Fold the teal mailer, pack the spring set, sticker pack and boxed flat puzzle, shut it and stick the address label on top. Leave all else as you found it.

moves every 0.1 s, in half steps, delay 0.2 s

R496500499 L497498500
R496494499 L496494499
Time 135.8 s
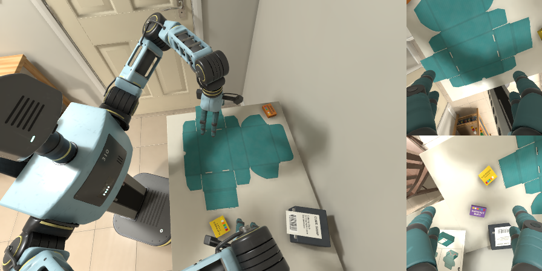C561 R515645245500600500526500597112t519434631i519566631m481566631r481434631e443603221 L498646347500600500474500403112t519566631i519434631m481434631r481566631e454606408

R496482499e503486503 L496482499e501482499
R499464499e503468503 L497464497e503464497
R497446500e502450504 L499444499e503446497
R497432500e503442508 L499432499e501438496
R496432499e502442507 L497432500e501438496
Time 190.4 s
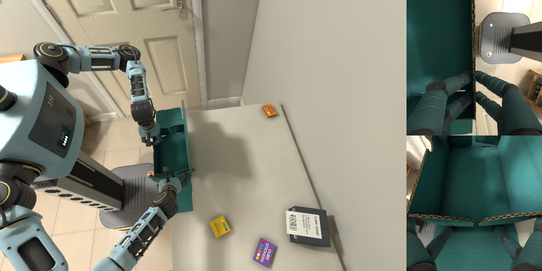C561 R453708313491574567599499515112t518411617i519592615m481541632r481456631e421629222 L430699354491600499401491487000t518506630i519493630m481494630r481506630e407646426

Rm500509498r500497500
Rm500510499r500495501
Rm500508500r500496501
R496518504499496499500
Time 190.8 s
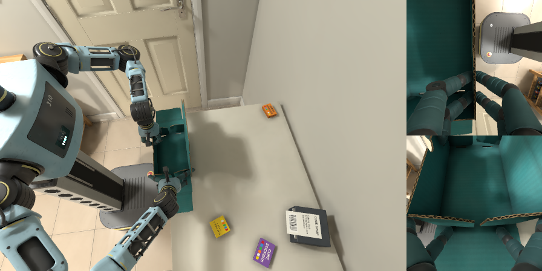C561 R453708313490574566599500515112t518411617i519594614m481544630r481457630e421629222 L429699354492600499401491486000t518506630i519493630m481494630r481506630e407646426

hold
R494514503
R494508503
R493506504
R492504503
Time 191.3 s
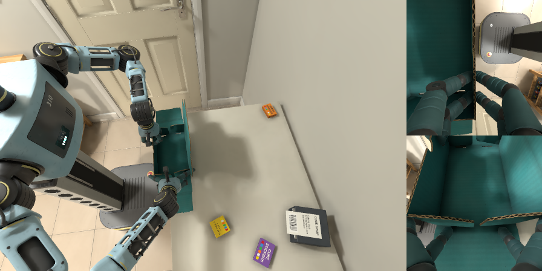C561 R453708313490574566599500515112t518411617i519594614m481547630r481457631e421629222 L430700354491600499401491486000t518506630i519493630m481494630r481506630e407646426

R489504503m500495501r500498500
R487504502m500491502r500497500
R487510502r500495500
R490516502m500490501r500494500
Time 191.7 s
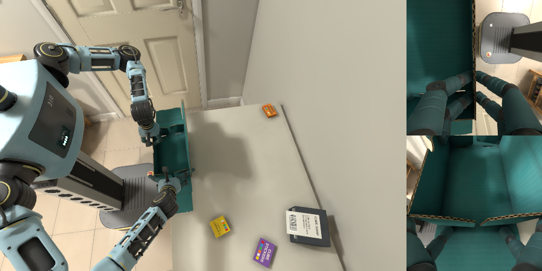C561 R453708313490574566599500515112t518411617i519594614m481548630r481457631e420629222 L430700354491600499401491486000t518506630i519493630m481494630r481507630e407646426

R492520503m500489501
Rm500488501r500494500
hold
hold
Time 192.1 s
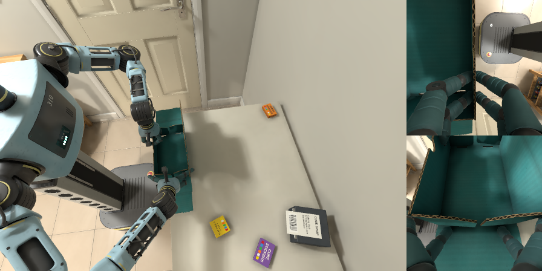C561 R453708313491574566599499515112t518411617i519593614m481545631r481455631e420629222 L430700354491600499401491486000t518506630i519493630m481494630r481506630e407646426

R490514502m500499499r500501500
R490508502
R490506505m500498499r500502501
R493504504499498501500m500495500
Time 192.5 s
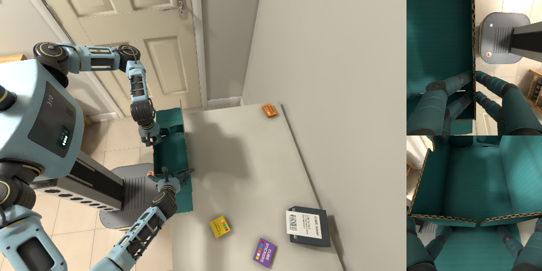C561 R453708313491574566599499515112t518411617i519593614m481545631r481455631e420629222 L430699354491600499401491486000t518506630i519493630m481494630r481507630e407646426

R495504506499500501500m500493501r500499502
R495506506m500492501r500497501
R495512506
R495518506m500502500r500499499
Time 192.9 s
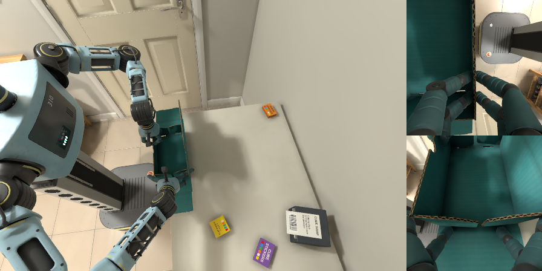C561 R452708313491574566599500514112t518411617i519594614m481543631r481457632e420629221 L430700354491600499401491486000t518506630i519493630m481494630r481507630e407646426

R493520504m500504500r500498498
Rm500506501r500498498
Rr500497499
R496518504499498501500m500505501r500496500
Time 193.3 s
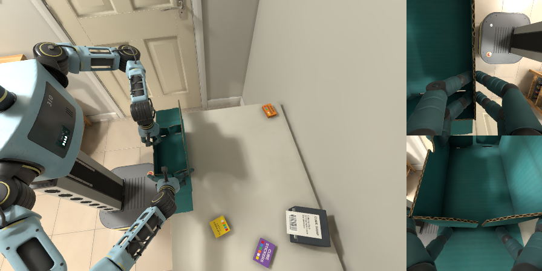C561 R452708313491574566599500513112t518411617i519593614m481543631r481457631e420629222 L429699354491600499401491486000t518506630i519493630m481494630r481507630e407646426

Rm500506500r500496501
Rr500499502
hold
Lt500489495i500517491m500515493r500483491
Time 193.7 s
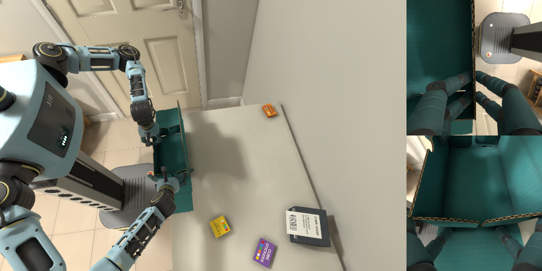C561 R452708314492574566599499513112t518411617i519593614m481543631r481457630e420629221 L429699354491600499401491486000t518506630i519493630m481494630r481507630e407646426

Rm500502500r500498501 L501500499t500499500i500499500m500499500r500499500
Rm500504501 L503484500t500502500i500498500m500498500r500502500
Rm500505501r500499502 L506460500t500504500i500496500m500496500r500504500
L506438514497508497500t500511500i500490500m500490500r500510500
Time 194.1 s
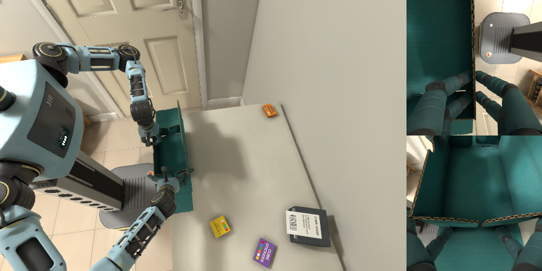C561 R452708313491574566599500513112t518411617i519593614m481543631r481457630e420629222 L429699354491600499401491487000t518507631i519491631m481492631r481508631e407646426

Rm500507501 L503430538491520495500t500525499i500478500m500478500r500524499
Rm500508500 L495444575486538492500t500531499i500469500m500469500r500539497
L488464612478556488500t500536500i500463500m500463500r500539499
L480484638474570484500t500534500i500466500m500465500r500533500
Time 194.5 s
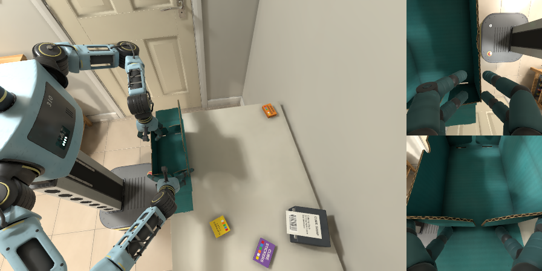C561 R452708313491574566599500513112t518410617i519593614m481543632r481457631e420629222 L430690356493600497400493493033t518526631i519477631m481478631r481524631e408643428

L475496649473576482500t500522500i500477500m500476500r500519501
L469510650477574478500t500512499i500485499m500484499r500512500
L461524644482570475500i500492499
L449540639488564469500
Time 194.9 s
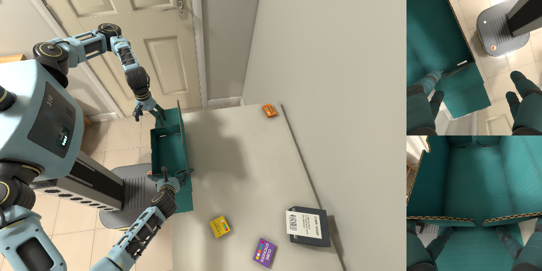C561 R452708313491574566599500514112t518410617i519593614m481543631r481457632e420629222 L427687377499599483405504531107t518564631i519440632m481440632r481562631e388635447

L442552632492558468500
L438560628495554465500
R496520504 L436564624496552463500
L443572616496548466500
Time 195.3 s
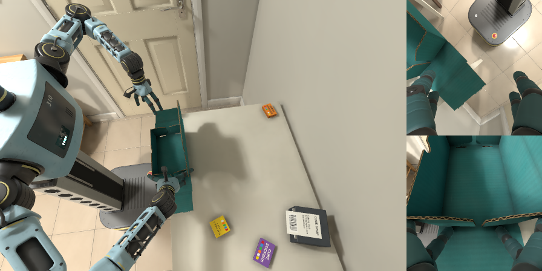C561 R452708313491574566599500514112t518410617i519593614m481543631r481457632e420629222 L419694399508596474424522561112t518566631i519434631m481434631r481566631e360619457

L458584600498544470500
L480598577496538477500
L502610551497532486500
L516608524497526494500
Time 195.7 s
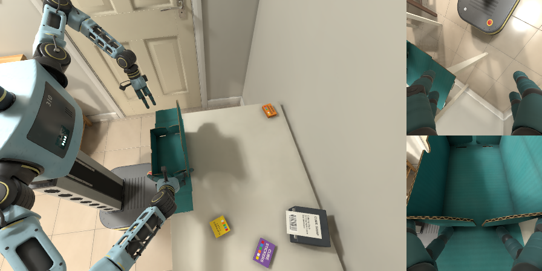C561 R452708313491574566599500514112t518410617i519593614m481544631r481458632e420629222 L411706417518593468448537577112t518566631i519434631m481434631r481566631e346606455

L523596499497520497500
L523570475499514499500
L521540454
L517516450
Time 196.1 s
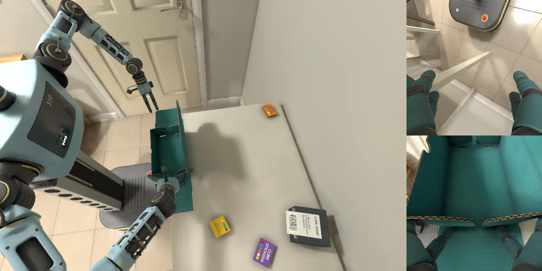C561 R452708313491574566599500514112t518410617i519593614m481544631r481458632e420629222 L413723421517591463461541582112t518566631i519434631m481434631r481566631e353615457

hold
L505500483
hold
Lm500499500
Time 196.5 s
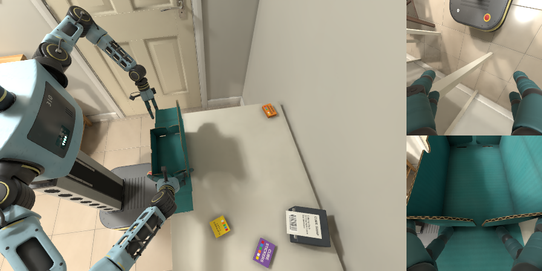C561 R452708313491574566599500514112t518410617i519593614m481544631r481458632e420629222 L415726414517591462463541583112t518566631i519434631m481435631r481566631e357622457

hold
L500496500t500494500i500505500m500504500r500495500
L501478496499500499500
L505456491497502497500t500495500i500505500r500495500
L511436488494510495500t500495500i500505500m500503499r500495500
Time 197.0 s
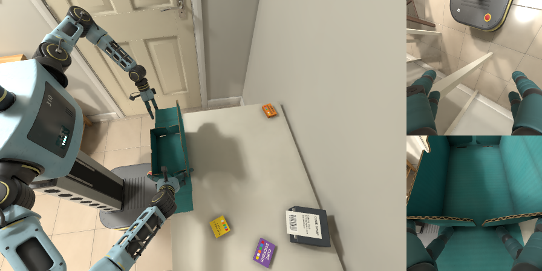C561 R452708313491574566599500514112t518410617i519593614m481544631r481458632e420629222 L415726414517591462463541583112t518565631i519435631m481435632r481565631e357622457

L518424487493522490500t500495500i500505500m500503499r500495500
L525418485490540485500t500495500i500505500m500503499r500495500
L532416478485554481500t500495500i500505500m500504500r500496500
L541418468481566474500t500495500i500505500m500504500r500496500
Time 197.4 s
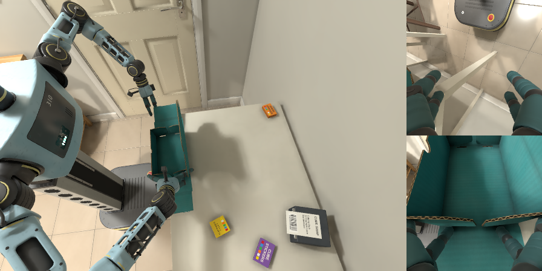C561 R452708313491574566599500514112t518410617i519593614m481544631r481458632e420629222 L417715412517589459470545584097t518556631i519443631m481442631r481557631e354617457

L548422452475572468500t500495500i500504500m500504500r500496500
L553428437471562464500t500495500i500505500m500504500r500496500
L554434425468548467500t500495500i500505500m500504500r500496500
L558444417468526476500t500495500i500505500m500503500r500496500
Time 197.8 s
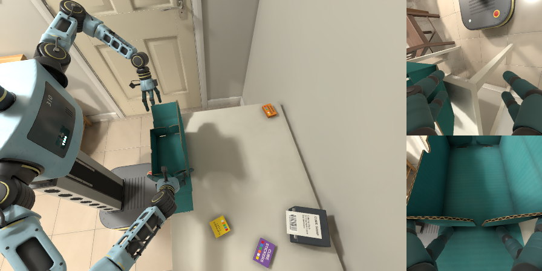C561 R452708313491574566599500514112t518410617i519593614m481544631r481458632e420629222 L423702406512582444508555583086t518550631i519448631m481449632r481553631e355616457

L559454413468510487500t500495500i500505500m500503499r500495500
L559464410472494504500t500495500i500505500m500503499r500495500e555536494
L556470408478480518500t500495500i500505500m500504500r500495500
L546474404491466533500t500495500i500505500m500505500r500495500
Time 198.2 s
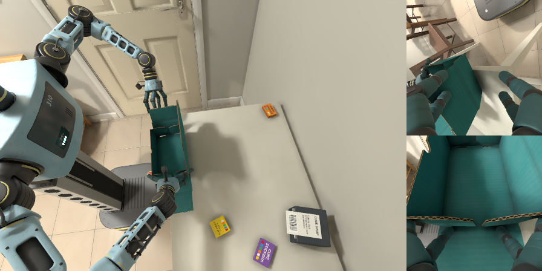C561 R452708313491574566599500514112t518410617i519593614m481544631r481458632e420629222 L433693392512569429528566569074t518544631i519454631m481454631r481548631e361621457

L536480403504460542500t500495500i500505500m500505500r500495500
L524494404518462542500t500495500i500505500m500505500r500495500
L520512412529468536500t500495500i500505500m500505500r500495500
L515528429542478526500t500495500i500505500m500505500r500495500
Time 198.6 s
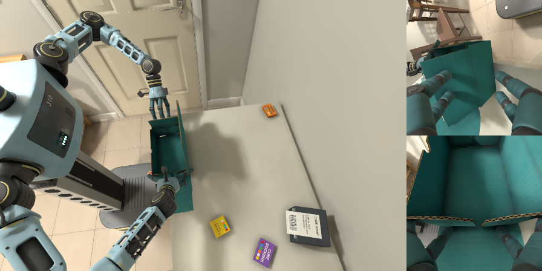C561 R452708313491574566599500514112t518410617i519593614m481544631r481458632e420629222 L440688377512568428504572569062t518537631i519459631m481461631r481542631e371626455

L510538449551488515500t500495500i500505500m500505500r500495500
L508536471557490504500t500495500i500505500m500505500r500495500e582508462
L505530489559490495500t500495500i500505500m500505500r500495500e571502465
L507528501557488483500t501500500i500505500m500505500r500495500e558502467
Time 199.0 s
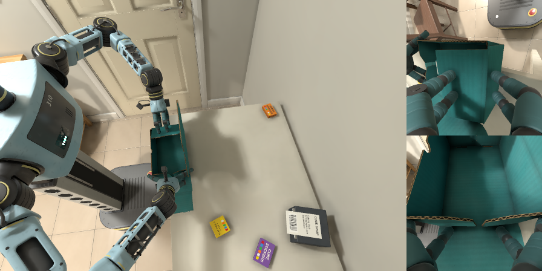C561 R452708313491574566599500514112t518410617i519593614m481544631r481458632e420629222 L442693366509584447486554583050t518531631i519465631m481466631r481537631e385630450

L510532504554486474500t500501500m500505500r500495500e551510466
L516534504550488464500i500505500m500505500r500495500
L520532505545488460500i500501500m500505500r500495500
Rt501501501m500501499r500497499 L523530505543490458500m500505500r500495500
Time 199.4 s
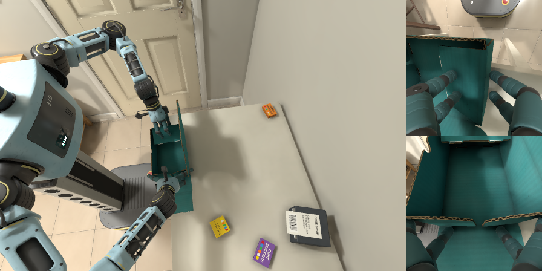C561 R452708313491574566599500514112t518410617i519593614m481544631r481458632e420629222 L443698366519595476484527595047t519530631i519467631m481472631r481531631e395631445

Rt501502502m500502499r500495499 L523526508538492456500i500499500m500505500r500495500
Rm500503499r500493498 L520522508534496455500m500505500r500494500
Rt501503503m500504500r500492499 L517516508528498455500m500499500r500494500
Rt501505504m500505501r500492500 L514512508520498456500r500494500
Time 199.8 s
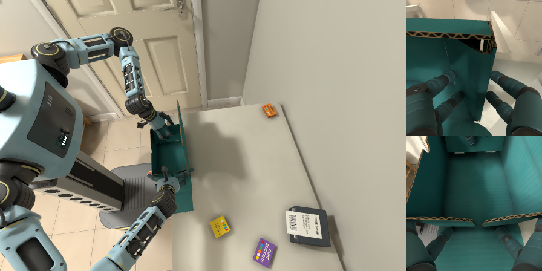C561 R452708314491574567599500514112t519410617i519593614m481543630r481457630e420629222 L447703367541591500483508598048t518531631i519466631m481477631r481526631e401635439

Rr500494501 L510508507513498460500r500494500
L506504508507498469500i500501500r500494500
L503502508505500477500t500499500m500501500r500498499
L502502507t500490498i500515498m500514496r500487495
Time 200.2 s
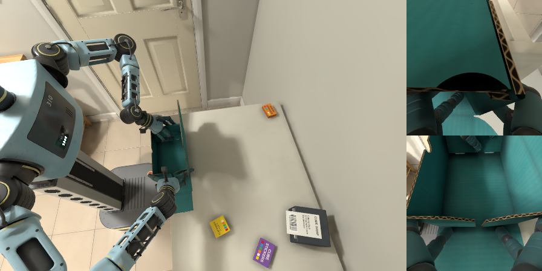C561 R452708314491574567599500514112t519412619i519593614m481543631r481457630e420630222 L450704368562578510483501598049t518531631i519465631m481476631r481519631e403640435

L500502508t500481495i500529493m500527490r500475488
L499502510t500478492i500537487m500533484r500468482
Lt500486494m500526486r500472483
L497500509t500493497i500525489r500472483
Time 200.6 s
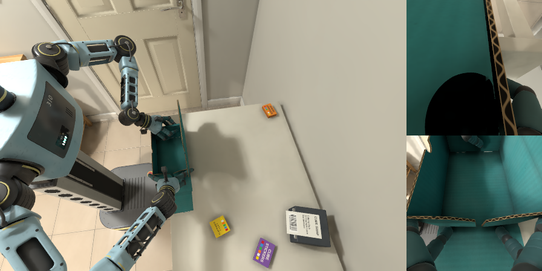C561 R452708314491574567599500514112t519413619i519593614m481543631r481457631e420629222 L450705369567573511483501598023t519517628i519477630m481486629r481513630e402642435

Lt500495498i500520491
Lt500496499i500512495m500521489
L499498501i500506498r500476485
hold
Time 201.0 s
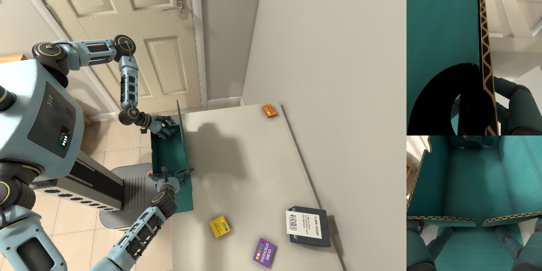C561 R452708314491574567599500514112t519413619i519593614m481543631r481457631e420629222 L450705370567573512483500598005t519511625i519490626m481490627r481510628e401642435

hold
L500500500m500520489
Lt500499500i500504499m500517491r500479488
L500506500t500501501i500500501m500513494r500483491
L500510500t500503501i500496501m500510495r500485492e505500494
L500516497t500504502i500494502m500508497r500487494
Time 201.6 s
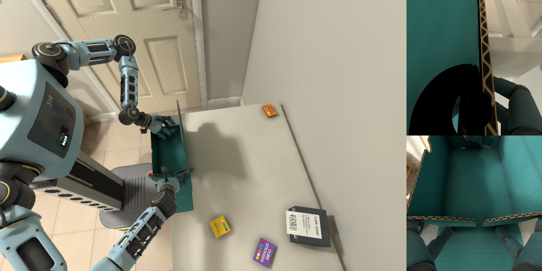C561 R452708314491574567599500514112t519413619i519593614m481543631r481457631e420630222 L450705370567573512483500598006t519511626i519489626m481490627r481510628e401642435

L501520499500500497500t500505502i500499500m500507497r500489495
L501524499500500497500i500500499m500506498r500490496
L501524499500500497500t500503500i500500499m500505498r500491496
L500520500501502499500t500502500i500499500
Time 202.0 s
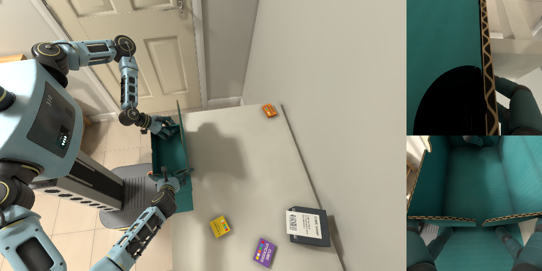C561 R452708314491574567599500514112t519413619i519593614m481543631r481457631e420630222 L450706370568572512482500598014t519516628i519485628m481489627r481510628e402642435

R501500501500500500500m500502500r500498501 L501500501500500500500
Rt500503502m500503500r500497501 Li500499501
Rm500503500r500496501
Rt501503502r500495501
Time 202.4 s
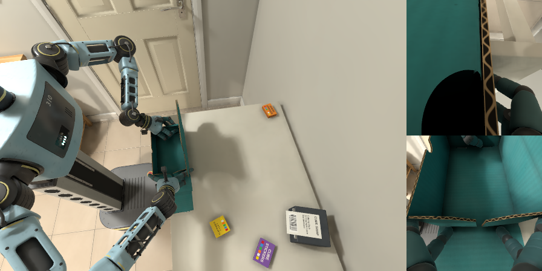C561 R452708314491574567599500514112t520414620i519593615m481544631r481457631e420630222 L450706370568573511483501598017t519518628i519485627m481489627r481510628e402642435

Ri500497503m500499500r500496500
Rr500498499 Lm500504499r500491497
Rr500503499 Li500499500r500492497
hold
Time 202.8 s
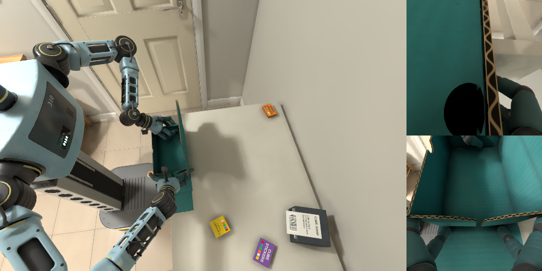C561 R452707314491574567599499514112t520416621i519592615m481545631r481453632e420630221 L451706370568572512482501598018t519518628i519484628m481489627r481510628e401642435

Lt500501500
hold
hold
hold
hold
R499502501
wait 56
L490466499500500506500
R500500497t500501500i500499501 L483430498498500517500t500501501i500499500m500502499r500495498
R508496480497494500500t500501500i500501500m500501500r500499500 L480404498494498541500t500501502i500497502m500497502r500502501
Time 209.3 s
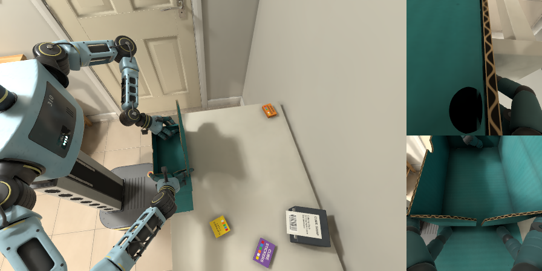C561 R452707313491574567599499514112t520416621i519592615m481545631r481456631e420629221 L451706370568572512482501598019t519519628i519483628m481488628r481510628e401642435

R516488454496488499500t500500501m500503500r500497500 L480402495491500565500t500502502i500496503m500491503r500509502
R513474427494476486500m500505500r500495500 L487416485484500581500i500496503m500491503r500511503
R506460409492464471500t499506504i500492507m500515500r500485500 L495430465477504586500t500501501r500509502e538450483
R493448403489450454500t499512506i500484511m500518500r500482500 L508452433470504570500e548474460
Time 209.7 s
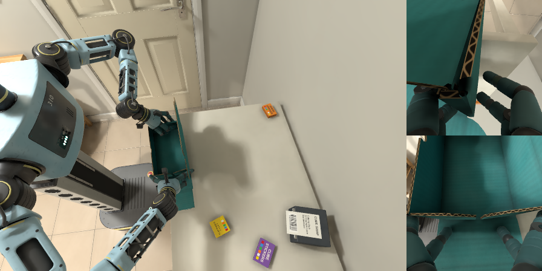C561 R453707311490574566599499516112t520416621i519592616m481545631r481455631e419629220 L448695370554583511481500598023t519521630i519481630m481485630r481513629e402636438

R483444402485440442500t499513507i500481513m500515500r500484500 L517472409468506552500e551496449
R473450398482434437500t499510505i500483509 L522500400467504535500e546514442
R465464391480430437500t499507503i500488505 L523524409471504525500e536526444
R455488381478432441500i500493503 L518560437479502516500
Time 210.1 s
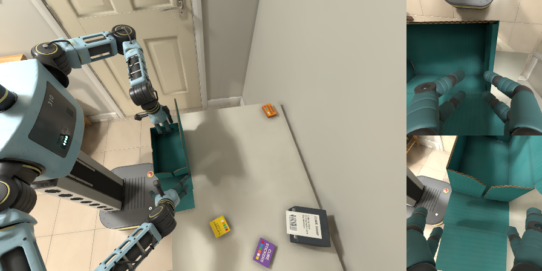C561 R453700296491580560590480539112t519426628i519579625m481563631r481437631e410623213 L448686361516599497482506598027t518522631i519478631m481479631r481521631e409630433

R444512376477434448500i500496502 L509588467
R438532373474438454500t500501501i500498501 L503606491
R435546376475440460500 L499606501
R448564391479444464500i500499500 L497592503
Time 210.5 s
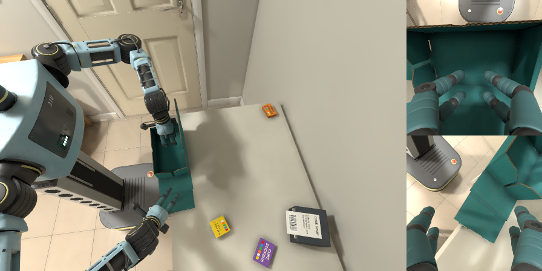C561 R448696277500587549558460571112t519433631i519568631m481566631r481434631e393618205 L451694349504599484483516597027t518522631i519478631m481478631r481521631e414635425

R466582411485450472500 L497572503
R491598439492460482500 L497544503
R509606467497470492500
R517600497501478496500 L499518501
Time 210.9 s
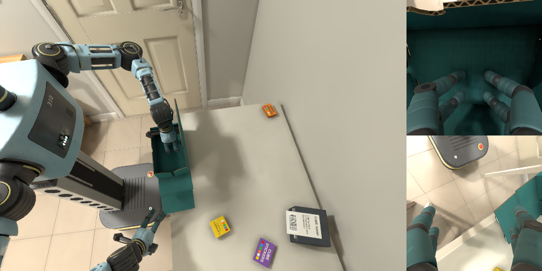C561 R439706258506592540523460589112t519434631i519566631m481566631r481434631e381614203 L451709349504599484483517597027t518522631i519478631m481478631r481521631e412642423

R518586519501484499500
R507554542 Lt500503502r500503501
R499526554
R496506545 Lr500504502
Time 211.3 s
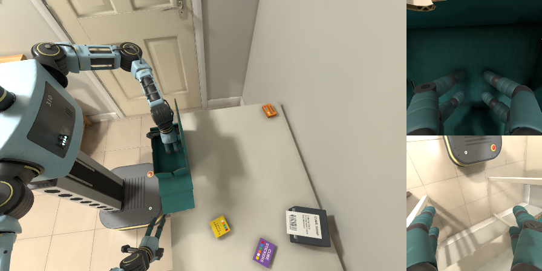C561 R441722255503591540507460591112t519434631i519566631m481566631r481434631e391620205 L451710349504599485483516597025t519520630i519478631m481478631r481519630e412642423

Lt500504503
Lr500505502
Lt500505503
R501500501 Lr500505502
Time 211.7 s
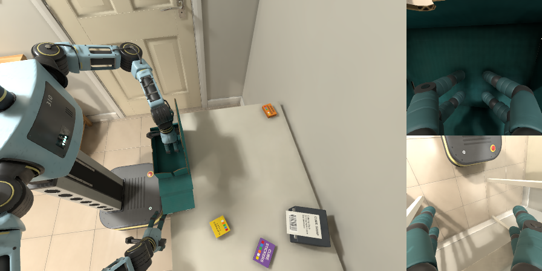C561 R440726262503592540506460591112t519434631i519566631m481566631r481434631e396623206 L451710349503599485483516597025t519520630i519478631m481478631r481519630e412642423

Lr500505502
R499488507500506500500t500505500i500495500m500496500r500505500 Lt500505503r500506502
R496468519503518500500 Lt500506502
R497444524506516497500i500495500r500504500 Lr500506501
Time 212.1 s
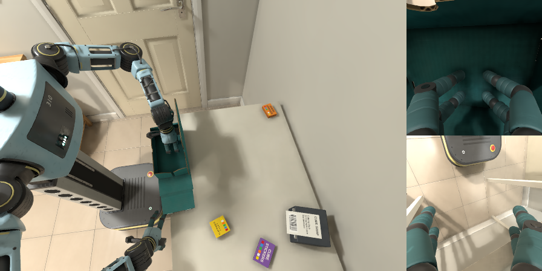C561 R441726262503592540506460591112t519434631i519566631m481565632r481434631e396623206 L451710349503599485483516597025t519520631i519478631m481478631r481520631e412642423

R502426527508500494500t500504500i500496500m500497499r500504500 Lr500506501
R512418525512478490500i500495500m500498499r500504500 Lt500506502
R519416529517456488500t500504500i500496500m500497499r500504500
R525416537522442482500t500503500i500496500m500497500r500504500 Lr500506501
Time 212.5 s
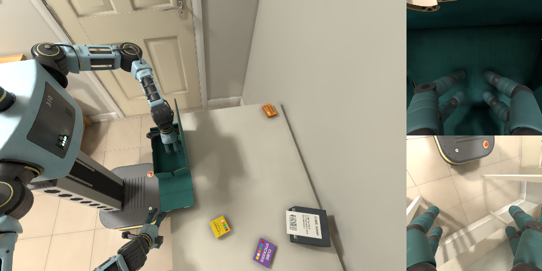C561 R440717265507590543510457590102t519441632i519559631m481559632r481440631e392620205 L451710349503599485483516597026t519521631i519478631m481478631r481521631e412642422

R526418552529428478500t500503500i500496500m500497500r500504500
R529424568535428475500t500503500i500496500m500497500r500504500 Lt500506502
R528430584537436475500t500503499i500496499m500497499r500504499
R533440597538450480500t500503499i500496499m500497499r500504499e560512518
